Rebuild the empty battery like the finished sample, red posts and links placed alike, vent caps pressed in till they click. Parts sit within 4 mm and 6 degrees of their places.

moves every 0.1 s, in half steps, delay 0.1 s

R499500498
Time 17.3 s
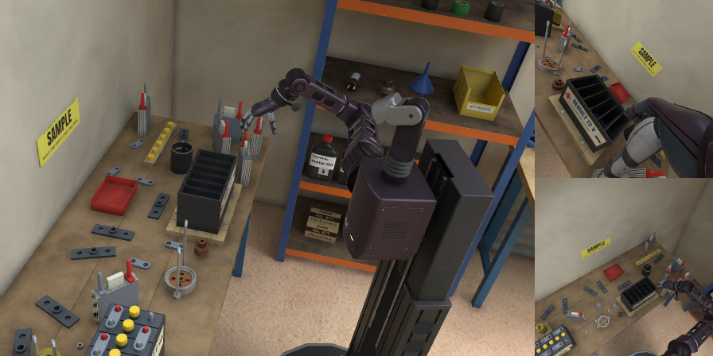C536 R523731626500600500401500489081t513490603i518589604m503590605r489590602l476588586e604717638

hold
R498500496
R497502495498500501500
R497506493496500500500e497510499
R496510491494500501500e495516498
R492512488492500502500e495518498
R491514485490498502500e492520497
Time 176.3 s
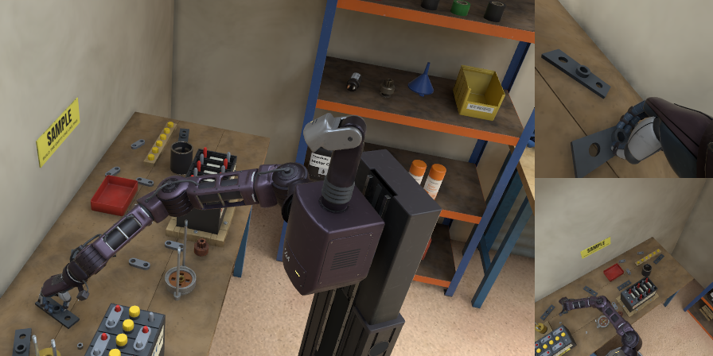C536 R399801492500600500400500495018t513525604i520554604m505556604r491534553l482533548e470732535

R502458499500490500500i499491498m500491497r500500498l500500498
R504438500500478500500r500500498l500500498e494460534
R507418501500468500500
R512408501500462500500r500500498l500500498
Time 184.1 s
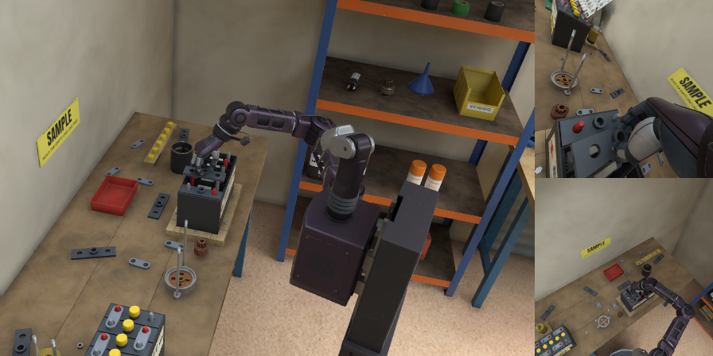C536 R485751594500600500412500453017t512524604i519553605m505555605r492536547l481536543e569719615

hold
hold
hold
R502514495513504500500
R502528490526506503500
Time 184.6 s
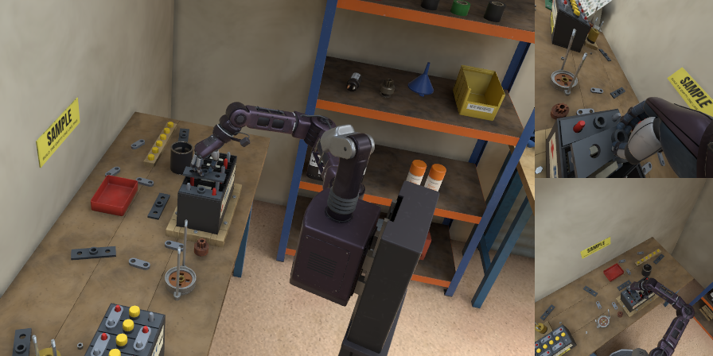C536 R485752594500600500412500453017t512524604i519553605m505555605r492536547l481536543e569719615

R502534490527506505500
R501530493520502504500
R501524497
R500518496505500502500
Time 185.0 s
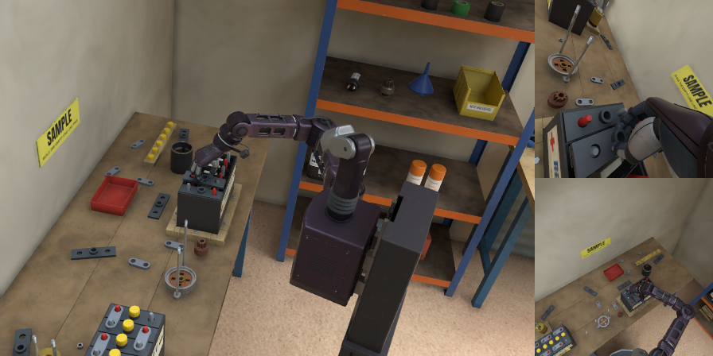C536 R485758593498599515410505457017t512524604i519553605m505555605r492536547l481536543e569720615

R504512494502500499500
R507506492
R504504494500500496500
R500504496497500495500
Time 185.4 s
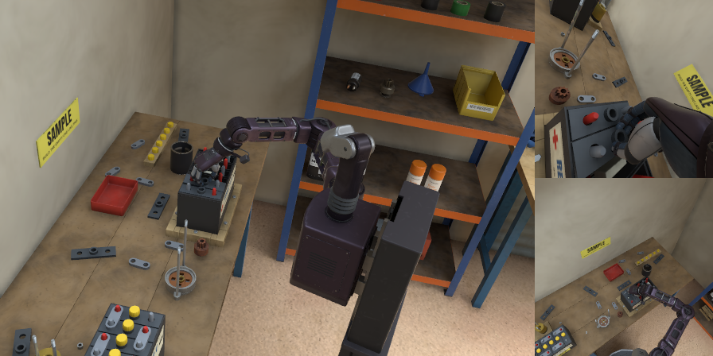C536 R485760593498599517410506457017t512524604i519553605m505555605r492536547l481536543e570721615

R497504499489500496500
R495504503480500500500t503517495m501492497
R498504505475500503500
R501506506476500505500
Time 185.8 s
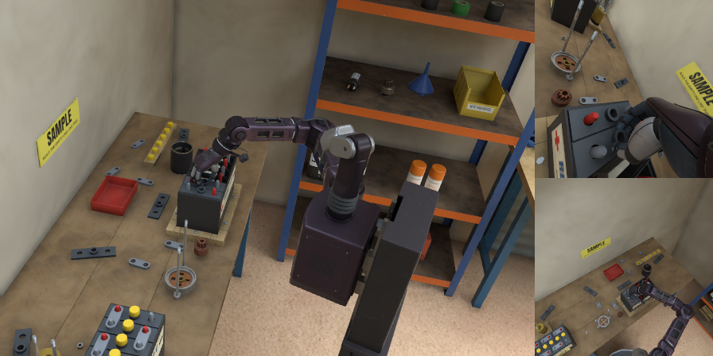C536 R485761593500599511410505456017t512524604i519552605m505554605r492536547l481536543e569722615

hold
R503504501494500501500
hold
hold
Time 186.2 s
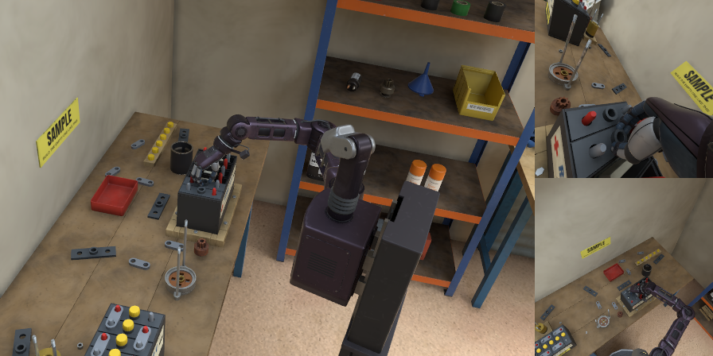C536 R485762593498600500410498456018t512524604i519553605m506555605r492536547l481536543e571723615

hold
Rt501509498i499495499m500496499
R501502497t500499500i500499500m500499500
Rt500498500i500502500m500502500
Rt500495500i500504500m500504500
Ri500505500m500504500
Rt500496500
Rt500496501
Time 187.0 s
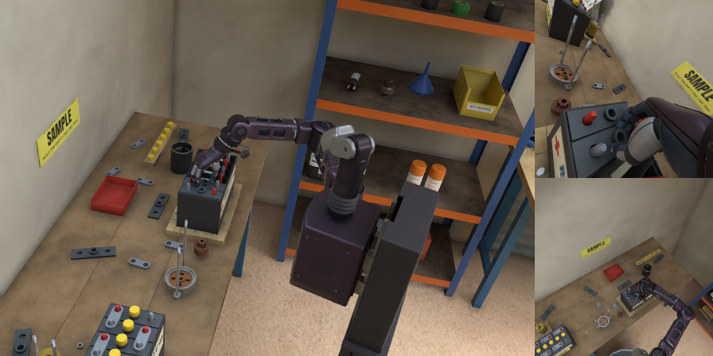C536 R485762593498600499410498456024t512522604i520557605m506559605r492536547l481536543e571723615

R499496498t500496501m500501500
R500482500t500495501
R499468498
R501454497t500499500i500501500r500500501l500500502
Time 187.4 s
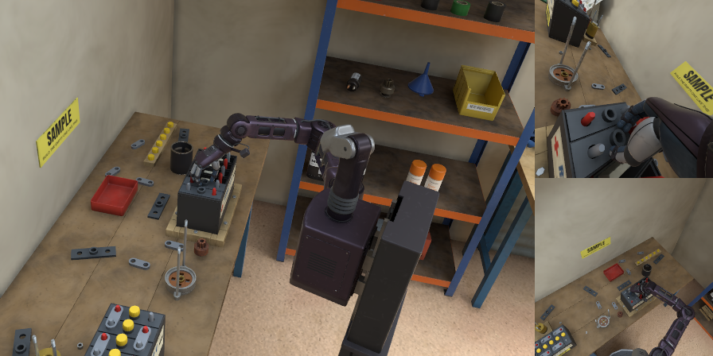C536 R485760594498600499410498456030t512518605i520559605m506560605r492536547l481536543e571723615

R498450501500504500500t500499500i500503500m500502500r500498505l501498504
R494452511500510500500r500499504l501498505
R484456527500518500500m499502500r500498506l500499503
R477460544500524500500i500501500e488478497
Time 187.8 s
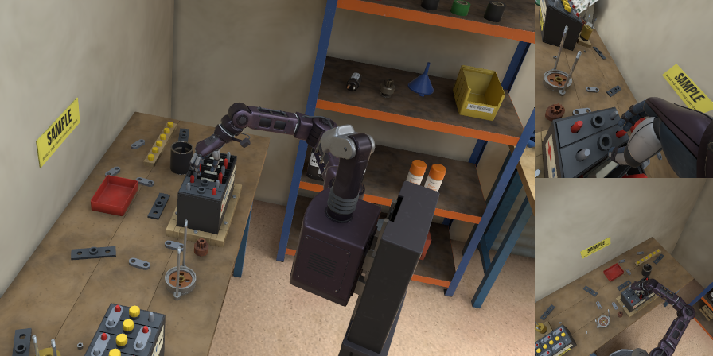C536 R484751595498600499408498460033t512516605i520562605m506562605r492535551l482534547e570720615

R472464553500526500500r500499504l500500501
R473470555502524499500l501499503
R479480541502518499500
R488488521l500500501
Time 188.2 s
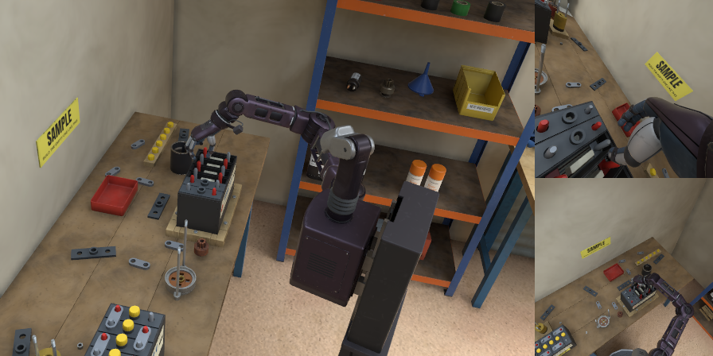C536 R479744605499600499403499475034t512516605i520562605m505563605r492534555l482533549e567717614

Rl500500501
hold
hold
hold
B501503506
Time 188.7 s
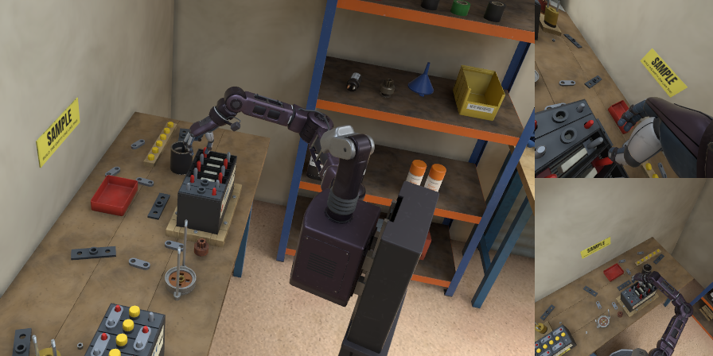C536 R478744607499600500403499478034t512516605i520562605m505563605r492534555l482533550e565716614

B502509516
B504516529
B505522541
B506528552
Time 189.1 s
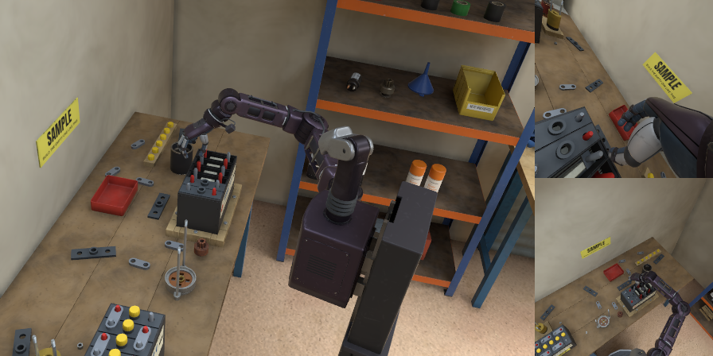C536 R472744601499600499404498474034t512516605i520562605m505563605r492534555l482533550e558716611

B507533560
B508538568
B508541576
B508543580
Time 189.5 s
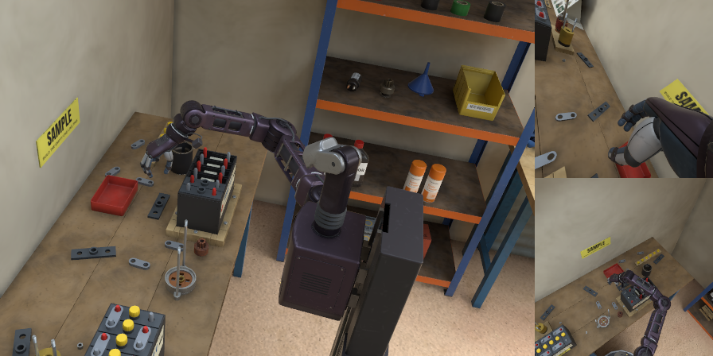C536 R448744570499600499409499458034t512516605i520562605m505563605r492534555l482533550e532716594

B508544582
B509545583
B508544581
B508543578
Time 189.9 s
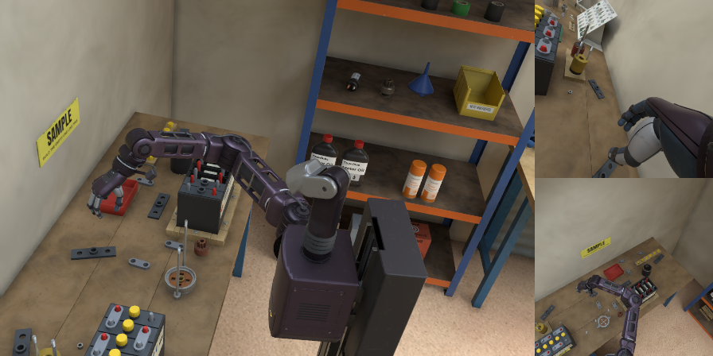C536 R424744522499600499421499438034t512516605i520562605m505563605r492534555l482533550e500716565

B508539572
B508536566
B506531557
B505526549
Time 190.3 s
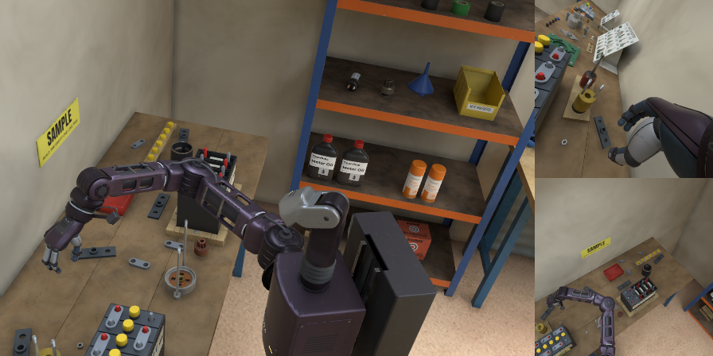C536 R413744474499600499436499423034t512516605i520562605m505563605r492534555l482533550e478716533

B504520537
B504514525
B502507513
hold
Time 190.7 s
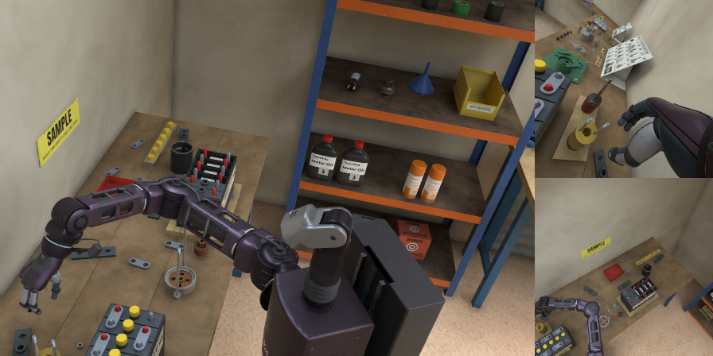C536 R411744448499600499445499416034t512516605i520562605m505563605r492534555l482533550e470716514

hold
hold
hold
R482522508500508500500
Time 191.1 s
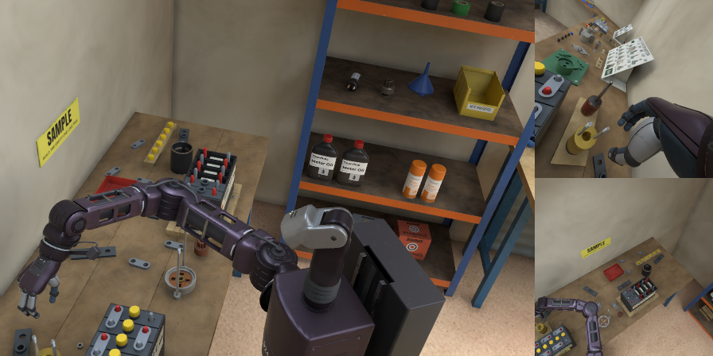C536 R411744447499600499446499416034t512516605i520562605m505563605r492534555l482533550e469716513

R459546526500516500500
R441566539502522499500
R433572540502522499500
R434576538501524502500
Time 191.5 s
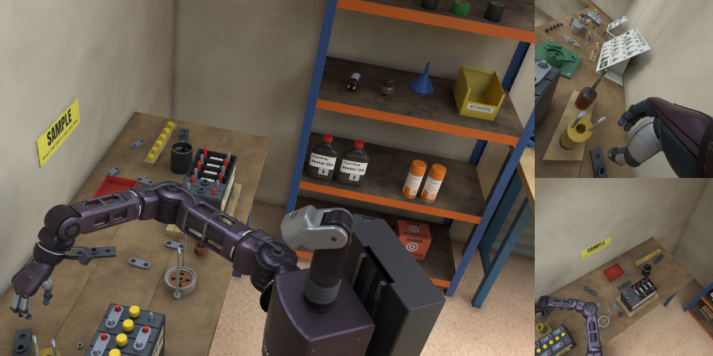C536 R404751451500600499439499421034t512516605i520562605m505563605r492534555l482533550e468719512

R437580536501524502500
R446586532501524502500
R457592527502524499500
R471592518503522501500e492530482
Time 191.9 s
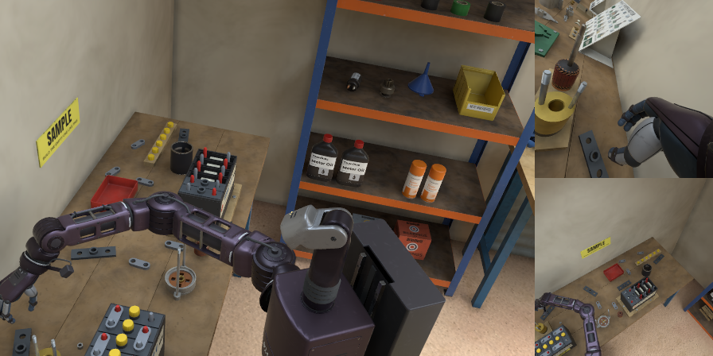C536 R392767458500600499427500431034t512516605i520562605m505563605r492534555l482533550e466725508

R483584510501520502500
R492568506501516502500
R498552501501512502500
R500534500501508502500
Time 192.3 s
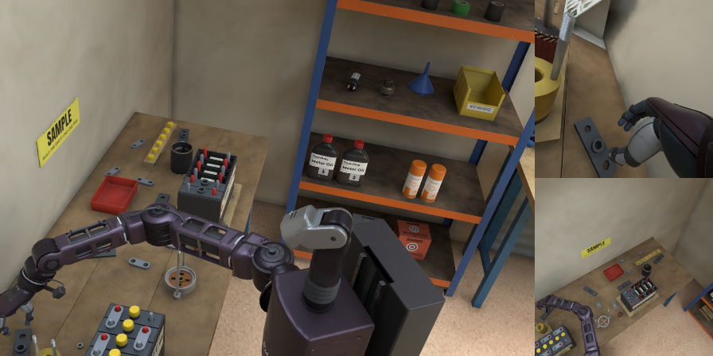C536 R387783461500600500419500442034t512516605i520562605m505563605r492534555l482533550e465730505

R502520499
R502508499
R504502498
hold
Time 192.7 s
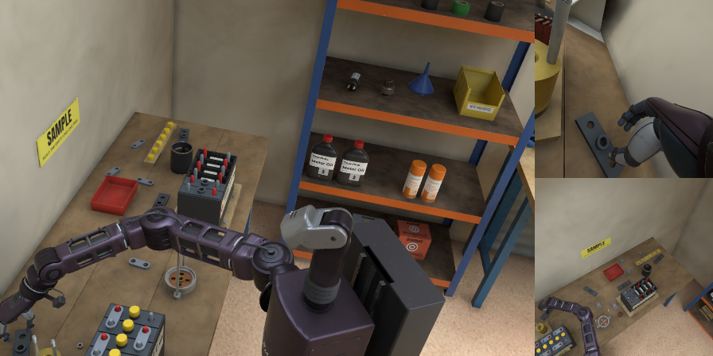C536 R387789462500600500417500445034t512516605i520562605m505563605r492534555l482533550e465733504

hold
R502498499
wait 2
R503516496500498500500
R504534494499496498500
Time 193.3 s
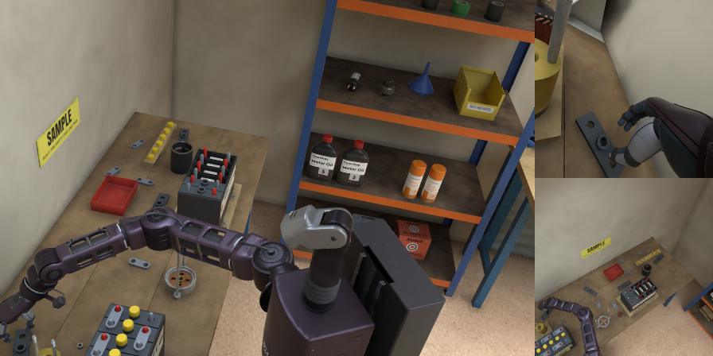C536 R387789461500600500417500445034t512516605i520562605m505563605r492534555l482533550e465733504

R504546494
R500544496
R501540497
R504532498
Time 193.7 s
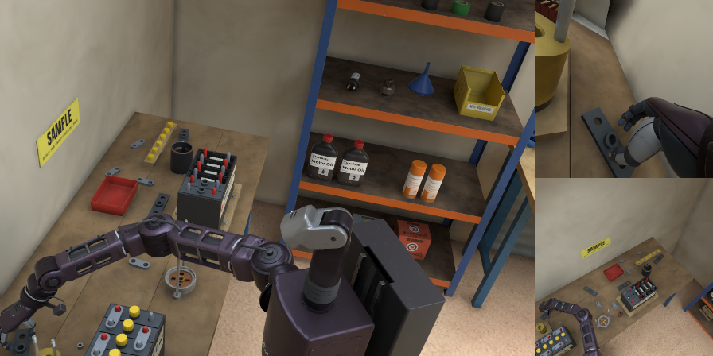C536 R387797461501600500418501443034t512516605i520562605m505563605r492534555l482533550e464737501

R504518498
hold
hold
Rt501507500i500494500m500494500
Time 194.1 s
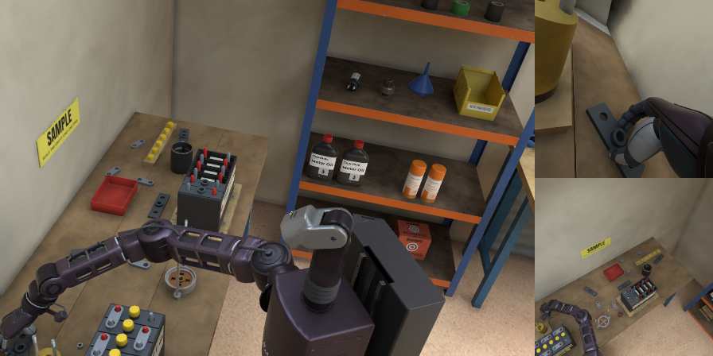C536 R387801461501600500418500443034t512516605i520562605m505563605r492534555l482533550e464739500

Rt501513500i500488500m500488500
Rt500510500i500490500m500490500
Rt500505499i500498500m500498499l500500499
Rt501509497i499500499m500497497r500500498l500500498
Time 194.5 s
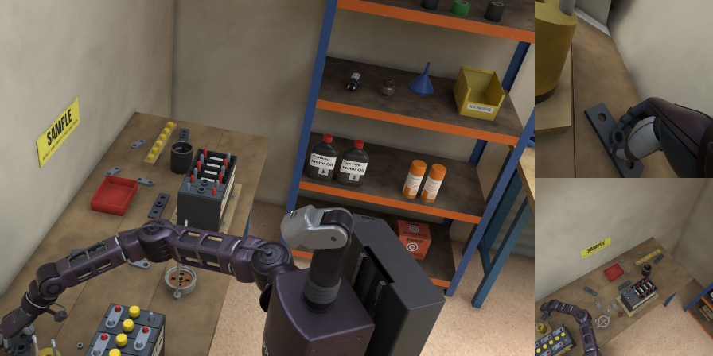C536 R387801461500600500418500443022t513521606i520554606m505557607r492534555l482533550e464739500

R502492499t501513496i499497498m500494497
R502480499t501515496i499492498m500490497r500500497l501500498
R502464499i499490497l501500498
R504452498t501514496i499489497m500492498r500500498
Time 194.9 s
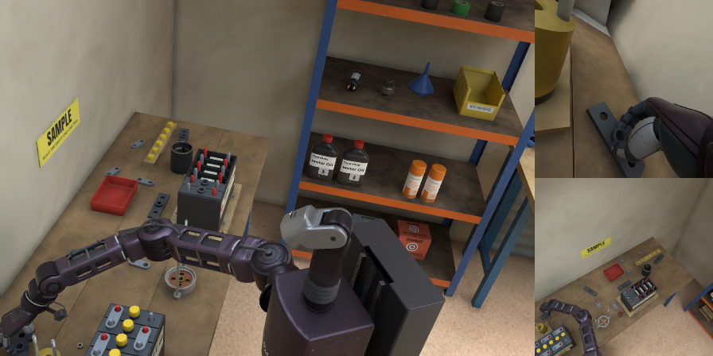C536 R387799461501600500417501443018t513525604i520555605m505555605r492534553l482533548e464739501

R501436497t501515496r500500498l500500498e502468514
R502424499i499491498r500500498l500500498e501460515
R502418499r500500498
R504426498
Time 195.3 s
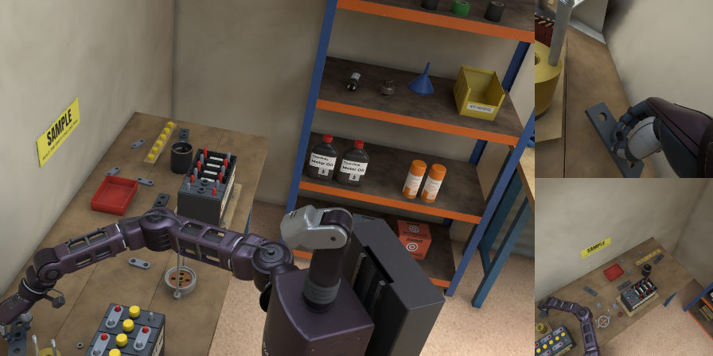C536 R387787461500600500418500443017t512524605i521554605m505554605r492533551l482533546e464733503

R504452498r500500498l500501498
hold
R502496499
hold
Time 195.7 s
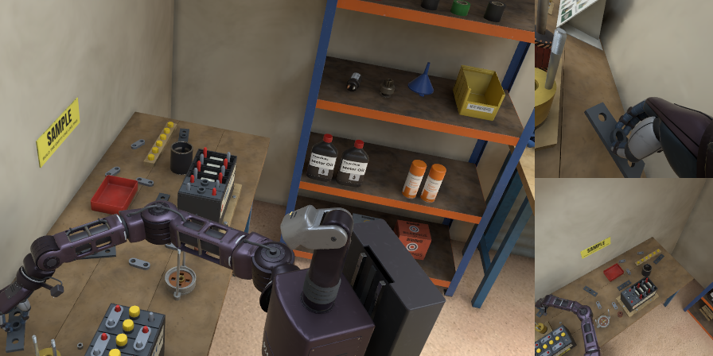C536 R387779461501600500418500443017t512524605i521554606m505554605r492533549l482534544e465729505

Rt502515495r499501499l500501499
B499499500
B497495500
R504498498 B494490500
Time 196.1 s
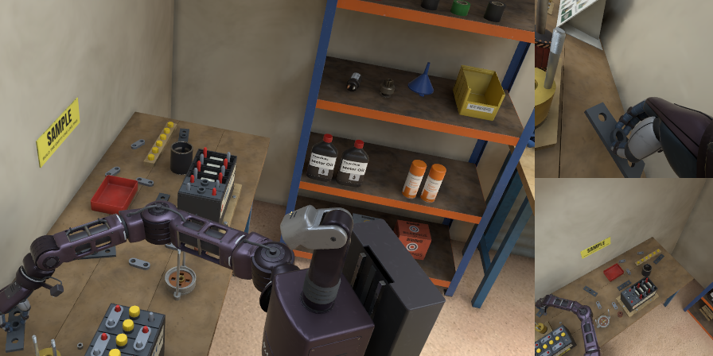C536 R387779461501600500418501443017t512524604i521554606m505554605r491534548l482535543e465729505

Rt503515496r500501499 B491484500
B488479500
B484473500
B481469500
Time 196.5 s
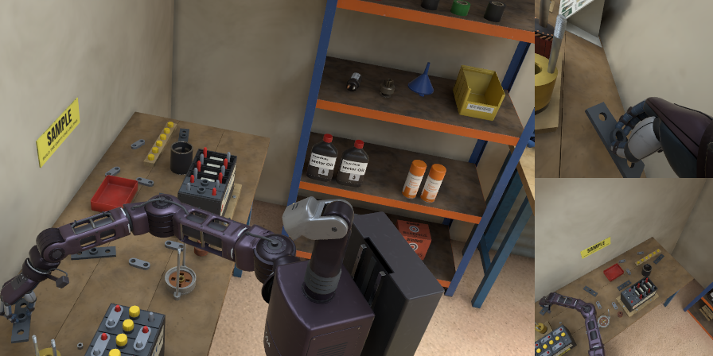C536 R388779469501600500418501443017t513524605i521554606m505554605r491535547l482535543e466729512

B479464500
B476459500
B473454500
B471450500
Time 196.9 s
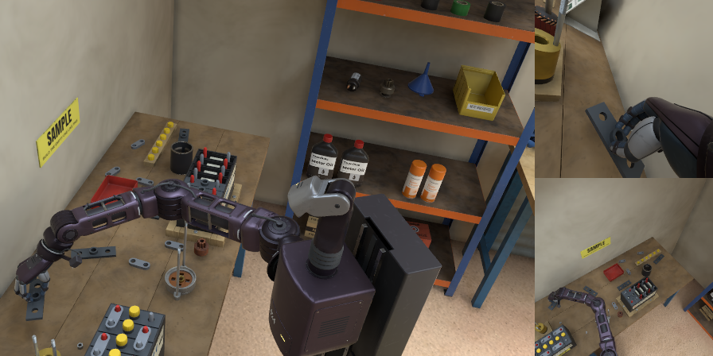C536 R391779486501600500418501443017t514524605i521554606m505554605r491535547l482535543e468729528

B469447500
B467444500
B465441501
B464439500
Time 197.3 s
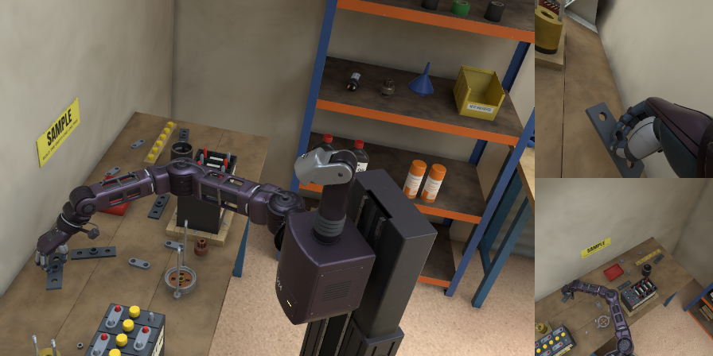C536 R396779512501600500418501443017t514524605i521554606m505554605r491535547l482535543e473729553

B462436500
B462435500
B461433501
B461434500
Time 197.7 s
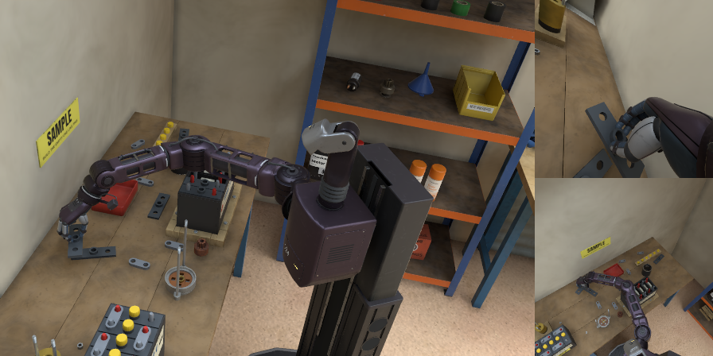C536 R401779542501600500418500443017t514524605i521554606m505553605r491535547l482535543e478729582

B460434500
B460434500
B461434500
B462435500
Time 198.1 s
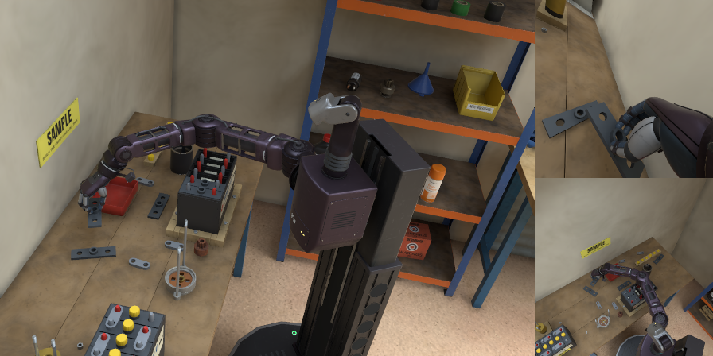C536 R407779573501600500418500443017t514524605i521554606m505553605r491535547l482535543e483729614

B462435500
B464438500
B465441500
B467444500
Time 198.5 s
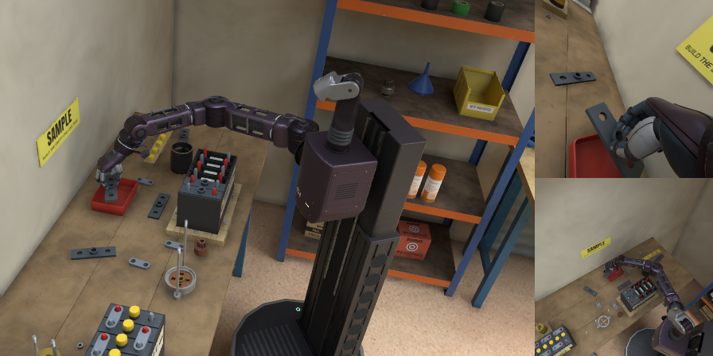C536 R411779603501600500418500443017t514524605i521554606m505553605r491535547l482535543e488729644

Rt501515496i498491497m500493497r500501500 B469448500
B471451500
B473454501
B476459500
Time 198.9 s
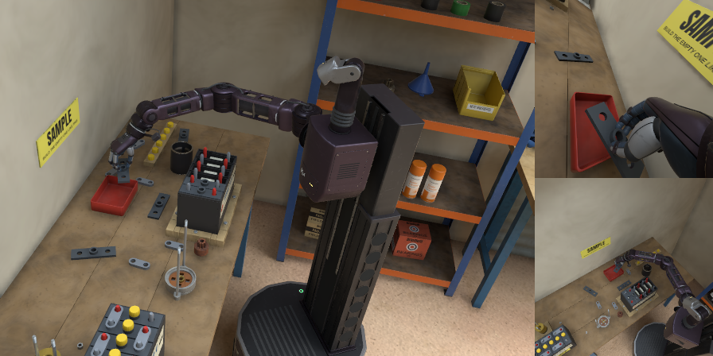C536 R416779627501600500418500443017t513524605i520554605m505553605r492536547l482535543e492729669

B479464500
B482469500
B485474500
B487479500
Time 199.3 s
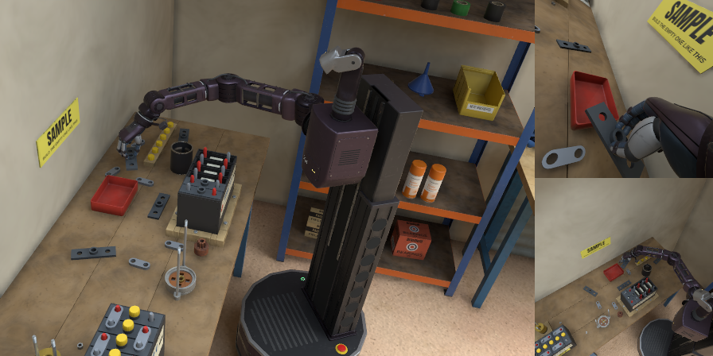C536 R418779644501600500418500443017t513524605i520554605m505553605r492536547l482535543e495728686

B491485500
B494490500
hold
hold
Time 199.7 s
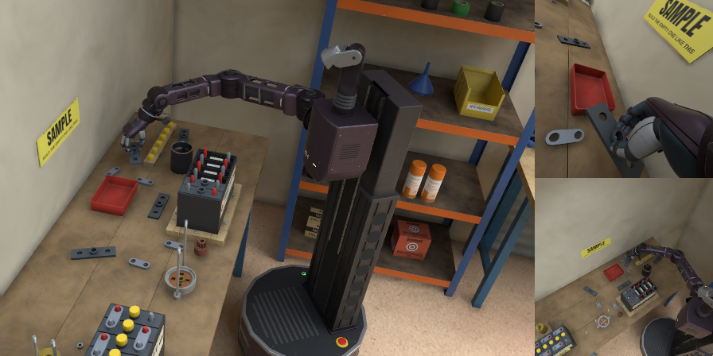C536 R420779650501600500418500443017t513524605i520554605m505553605r492536547l482535543e497728694

hold
hold
hold
R505464497500488500500
